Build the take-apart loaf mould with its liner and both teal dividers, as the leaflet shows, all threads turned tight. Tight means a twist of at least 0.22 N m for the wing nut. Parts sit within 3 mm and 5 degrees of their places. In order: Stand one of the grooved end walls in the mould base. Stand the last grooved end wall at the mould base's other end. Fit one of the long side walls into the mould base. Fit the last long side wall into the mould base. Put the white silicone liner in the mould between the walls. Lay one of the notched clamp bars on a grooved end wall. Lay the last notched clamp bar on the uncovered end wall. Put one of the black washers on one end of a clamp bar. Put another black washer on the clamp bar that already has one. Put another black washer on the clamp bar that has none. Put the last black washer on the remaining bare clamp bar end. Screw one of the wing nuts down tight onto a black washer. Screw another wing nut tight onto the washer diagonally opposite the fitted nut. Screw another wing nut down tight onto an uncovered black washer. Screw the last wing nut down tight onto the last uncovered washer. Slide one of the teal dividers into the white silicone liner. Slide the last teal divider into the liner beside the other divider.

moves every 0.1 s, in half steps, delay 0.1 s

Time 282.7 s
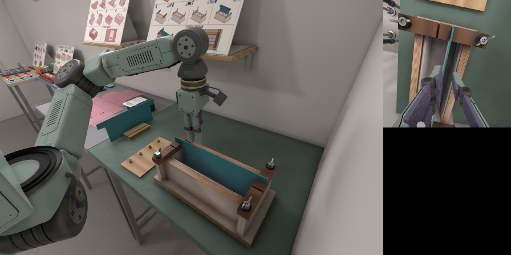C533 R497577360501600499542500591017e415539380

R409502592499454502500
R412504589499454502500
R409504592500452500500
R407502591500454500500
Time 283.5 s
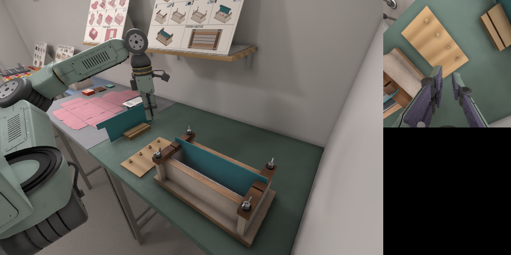C533 R457578400503600497473504596017e378547368

R412502589501454503500e475478469
R412502589500456500500e485494484
R412506589500456500500e490502493
R421506580499460502500
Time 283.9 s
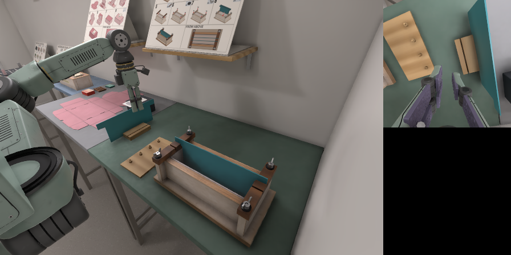C533 R437579419504600496442506581017e372544362

R434506566499466502500
R451508552501474503500
R471512533501484503500
R487512518502492501500
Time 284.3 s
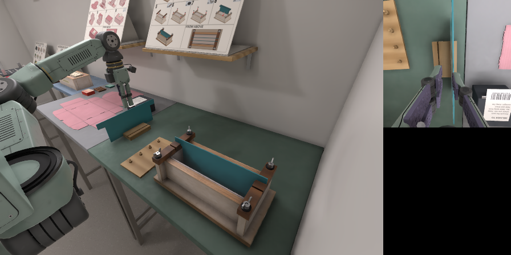C533 R423581433504600496424506565017e372545362

R497508507
hold
R502500501
hold
hold
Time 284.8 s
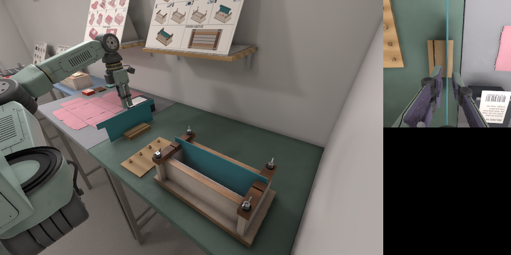C533 R422582434504600497423506564017e372545363

hold
R501512498
R501526498
R501538498
R503544499
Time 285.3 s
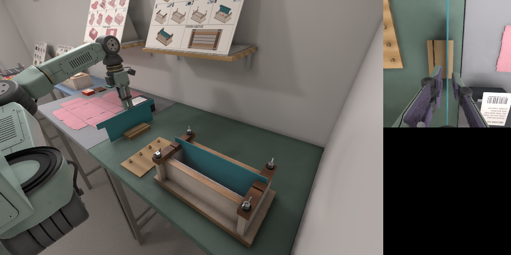C533 R422585434504600497423505564017e372547363

R503534499
R501522498
R500510500
hold
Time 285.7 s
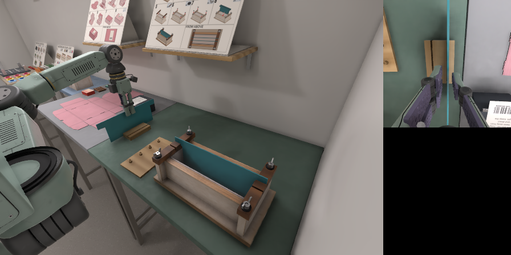C533 R423592434504600497423505564017e370550363

hold
R500500500500500500483
hold
hold
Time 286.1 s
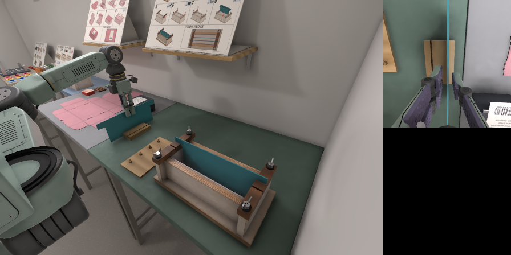C533 R423593434504600497423506564016e370550363

hold
hold
hold
hold
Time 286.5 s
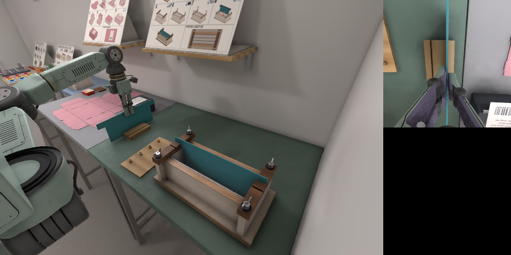C533 R423593434504600497423506564003e370550363

hold
hold
hold
R498486499
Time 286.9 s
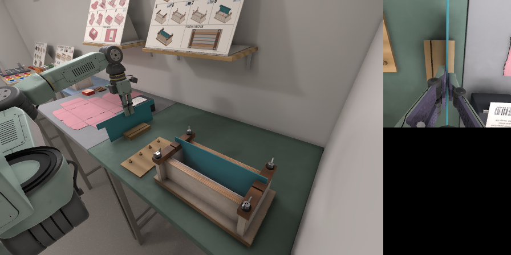C533 R423593434504600497423506564002e370550363

R501474498
R505466494500502500500
R514466484500506500500
R531462466503516499500
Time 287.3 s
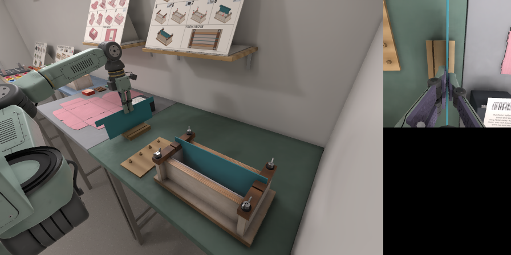C533 R423588433504600497423506564002e371548362

R549460446503528499500
R564458428501536498500
R575454420502540496500
R581452412502542496500
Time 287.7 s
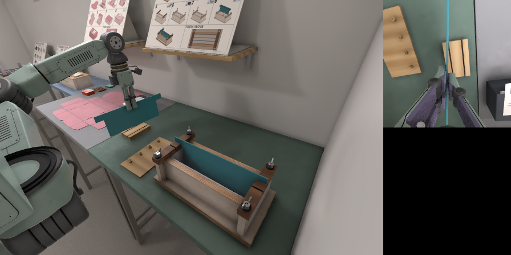C533 R433580422504600498437504577002e371544360

R582452410502542496500
R581454412502544496500
R580456414501544498500
R582456410501544498500
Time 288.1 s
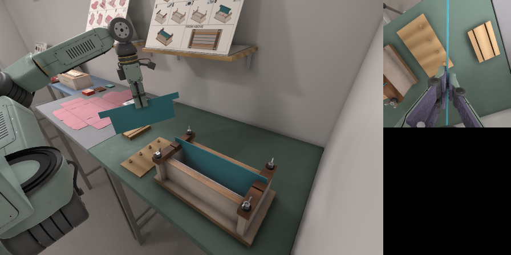C533 R450569403506600499465503594002e374539361

R578458413502542496500
R572464421501538498500
R569470424501536498500
R574476417500540500500
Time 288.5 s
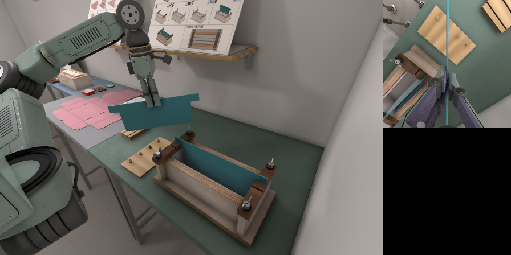C533 R465561387507600499492501600002e383534364

R580480409500544500500
R586488405500544500500
R586494405500544500500
R580498409500542500500e602502532
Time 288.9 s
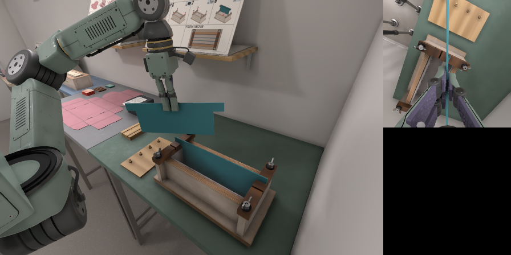C533 R485556365505600498528500596002e398529369

R577500415501540503500e606504527
R566502429503534503500
R552502440503528503500
R536508460503520503500e561504506
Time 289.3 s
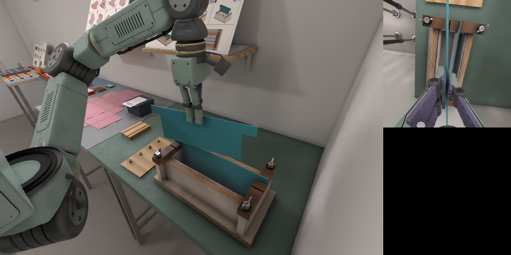C533 R500556348502600498552500585002e420527374

R522514477501510503500e548524516
R511520490500504500500e524524515
R503520497e505516509
R498512499
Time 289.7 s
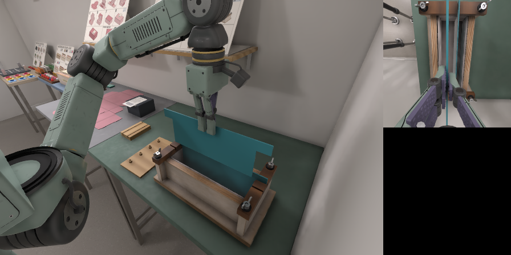C533 R507559340500600500563500578002e430530376

R499504502500500500500
hold
hold
hold
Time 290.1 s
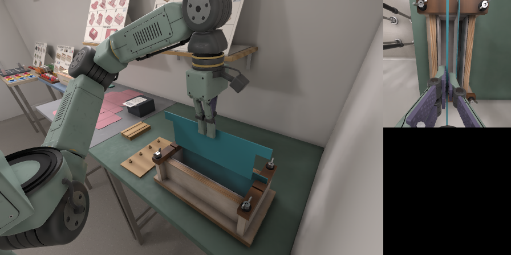C533 R507561340500600500563500578002e430531376

R500510500
R498522499499500502500
R498532499
R500536500
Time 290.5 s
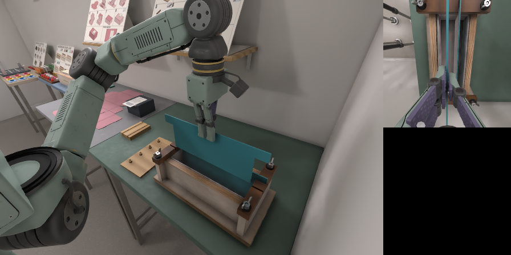C533 R507564340499600499563501577002e430532377

R500542500
R500548500
R500558500
R500560500
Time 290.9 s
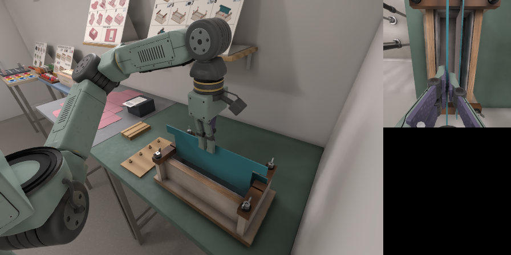C533 R507573340499600500563501578002e429536379

R500546500
R500528500
hold
R500502500
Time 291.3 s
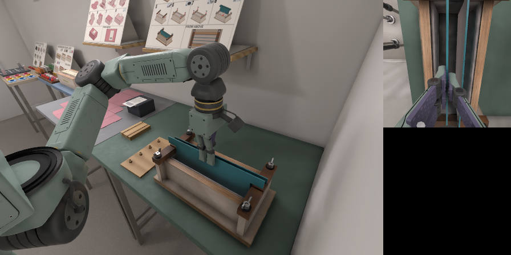C533 R507584340499600499563501578002e429540381

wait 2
R500502500
R500506500
R500508500
R500506500
